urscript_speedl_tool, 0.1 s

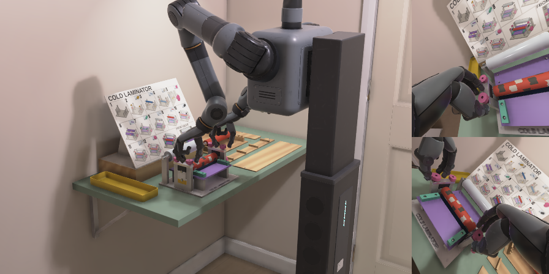R 67 672 1987, 0 100 -1, -97 0 26, 32, tips 17 22 123, 26 71 124, 6 71 124, -13 40 66. L -58 671 1820, 1 100 0, 97 -1 -26, 32, tips 17 -22 123, 26 -71 125, 6 -71 124, -13 -40 67. Base. Camera 799, 0 31 95, 100 0 0

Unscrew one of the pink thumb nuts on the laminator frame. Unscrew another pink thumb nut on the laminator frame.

speedl(in_tool([0.002, 0.012, 0.016, 0.00, 0.00, 0.00]), a=5) # right
rq_move(185) # right
set_thumb([-0.001, 0.058, 0.000]) # right
set_index([-0.004, -0.032, 0.001]) # right
set_middle([0.000, -0.041, 0.000]) # right
set_ring([0.000, 0.000, 0.000]) # right
speedl(in_tool([0.001, -0.003, 0.012, 0.00, 0.00, 0.00]), a=5) # left
rq_move(185) # left
set_thumb([-0.001, -0.047, 0.000]) # left
set_index([-0.005, 0.052, 0.007]) # left
set_middle([0.000, 0.045, -0.001]) # left
set_ring([0.000, 0.000, 0.000]) # left
set_base([0.000, 0.000, 0.00])
